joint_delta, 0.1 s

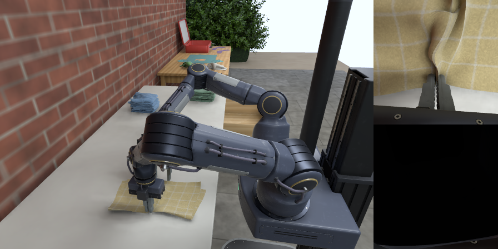R joints 12 72 51 92 -75 65 -19, 475 3 836, 0 11 -99, 100 -2 0, 46. L joints 19 57 33 99 -66 53 -39, 480 150 814, 1 0 -100, -100 5 -1, 3. Torso joints 531. Base. Camera 214 729 1457, 19 -87 -46, -98 -19 -3

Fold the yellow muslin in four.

R508500499502500495495500 L500503498500499500501502 B500500500
